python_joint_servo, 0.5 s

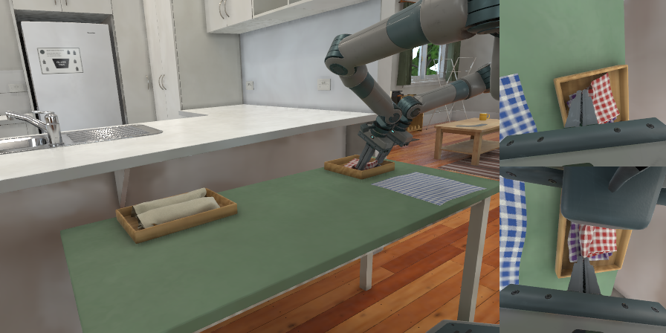R joints 62 41 -92 105 35 -67 -13, 648 -213 44, 47 0 -88, 88 0 47, 2. L joints 83 -4 -126 83 53 -59 19, 646 -90 37, 47 0 -88, 88 0 47, 2. Torso joints 739. Base. Camera -260 1013 413, 82 -51 -25, -54 -84 -5
right.servo_j([1.079, 0.724, -1.613, 1.836, 0.610, -1.170, -0.233])
right.gripper.move(0.002)
left.servo_j([1.454, -0.069, -2.196, 1.452, 0.930, -1.033, 0.336])
left.gripper.move(0.002)
torso.move(0.739)
base.move(0.000, 0.000, 0.000)

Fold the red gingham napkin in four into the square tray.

right.servo_j([1.083, 0.719, -1.611, 1.820, 0.616, -1.162, -0.243])
left.servo_j([1.451, -0.071, -2.194, 1.429, 0.938, -1.024, 0.317])
